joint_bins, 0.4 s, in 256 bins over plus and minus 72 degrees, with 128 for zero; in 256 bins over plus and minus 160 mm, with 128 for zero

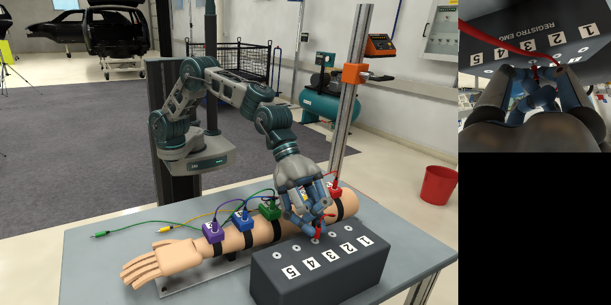R joints 40 -62 35 77 16 23 -23, 805 40 161, 72 0 -70, 59 52 61, 0, tips 0 -15 157, 19 0 160, 0 -15 128, 24 0 98. Torso joints 531. Base. Camera 1150 -339 552, -81 40 -42, 44 90 1

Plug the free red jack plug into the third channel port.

127 128 129 129 130 127 130 0 128 128 128 128 128 128 128 128 128 128 128 128 128 128 128 128
